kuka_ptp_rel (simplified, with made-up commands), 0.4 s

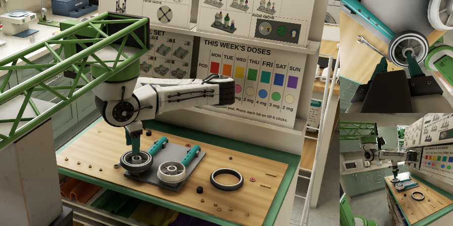R joints 41 85 -106 132 -105 81 -47, 589 106 117, 0 0 -100, -64 -76 0, 56. Torso joints 503. Base. Camera -693 -661 1059, 80 38 -47, 43 -90 1

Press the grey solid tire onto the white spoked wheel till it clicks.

PTP_REL {A1 3.97, A2 0.80, A3 -1.54, A4 4.20, A5 -1.25, A6 -0.56, A7 0.34}
GRIP(94.0)
